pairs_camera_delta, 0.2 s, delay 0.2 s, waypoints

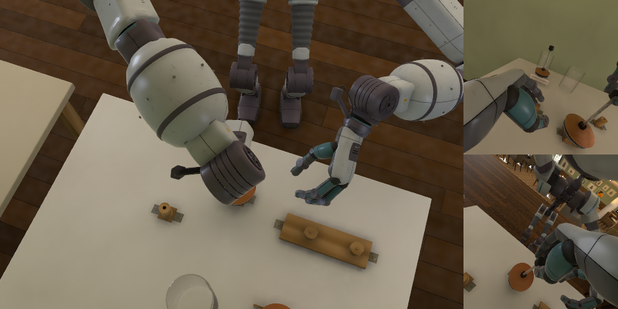R 3 13 1044, 2 41 91, 16 -90 40, 18, tips 21 38 153, 33 77 154, 8 76 154. L 163 64 1124, -71 41 57, -18 -89 41, 36, tips 21 -29 153, 30 -86 154, 6 -86 154. Base. Camera 2011, -4 -40 -92

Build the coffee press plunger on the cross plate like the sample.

R: position x=+0 y=-1 z=+0 rotation rx=+1.6 ry=+21.0 rz=+45.7 grip=-15 thumb thumb_x=+2 thumb_y=+17 thumb_z=-5 index index_x=-1 index_y=-10 index_z=-3 middle middle_x=+0 middle_y=-8 middle_z=-3 | L: position x=+0 y=+0 z=-1 rotation rx=+0.1 ry=+0.3 rz=+0.1 grip=-1 thumb thumb_x=+0 thumb_y=-1 thumb_z=+0 index index_x=+0 index_y=+0 index_z=+0 middle middle_x=+0 middle_y=+0 middle_z=+0 | base forward=+0 left=+0 turn_left=+0.0
